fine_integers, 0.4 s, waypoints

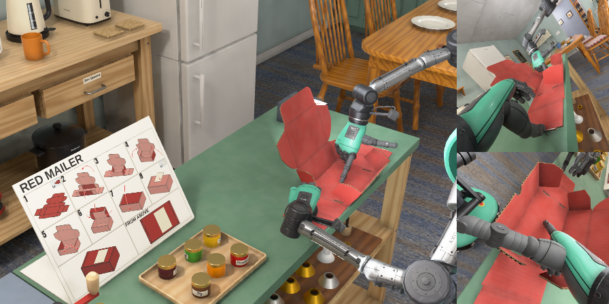R 473 -94 836, -2 -37 -93, 5 93 -37, 75, tips 122 2 32, 27 150 88, 6 34 82, -9 30 78, -19 32 72. L 444 233 858, 20 -54 -82, -27 77 -58, 60, tips 14 -7 124, 21 -83 126, 4 -83 125, -12 -83 122, -27 -83 111. Base. Camera -159 1433 1805, 51 -70 -50, -80 -60 1
47282,-9360,83613,-829,-30736,5919,7542,12219,154,3213,2744,15007,8789,586,3383,8218,-904,3038,7806,-1896,3212,7249,44389,23295,85808,-4900,28481,-9045,6031,1384,-745,12450,2092,-8298,12558,436,-8253,12541,-1209,-8323,12177,-2684,-8306,11083,0,0,0

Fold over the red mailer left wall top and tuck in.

47157,-9616,82609,-851,-30440,7066,6015,12217,57,3165,2440,14091,9916,588,3376,8218,-965,3026,7786,-1813,3230,7252,44385,22762,86425,-4974,28483,-9250,4615,2374,-2018,12352,2088,-8318,12559,434,-8260,12545,-1213,-8304,12175,-2787,-8630,11000,-5,3,1
